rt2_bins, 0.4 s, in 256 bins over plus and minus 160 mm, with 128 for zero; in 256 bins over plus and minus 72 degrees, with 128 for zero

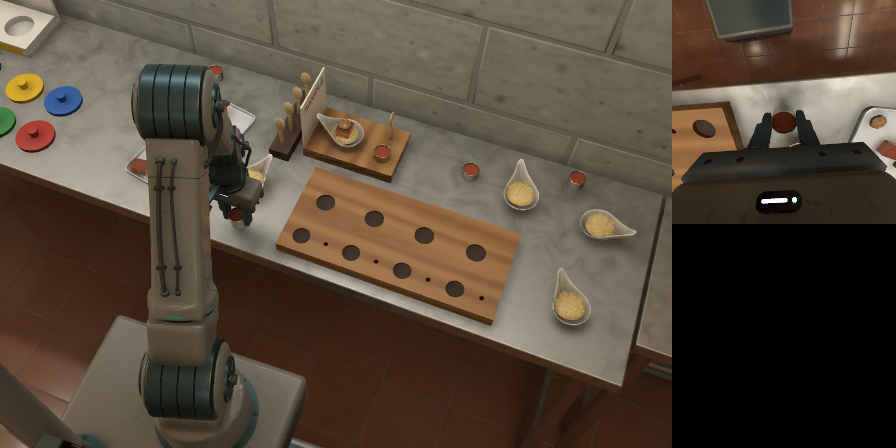R 460 132 49, 1 0 -100, 4 100 0, 34. Base. Camera -218 -333 1279, 50 19 -85, 33 -94 -1

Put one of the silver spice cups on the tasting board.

0 133 52 145 128 128 128 184 128 128 128
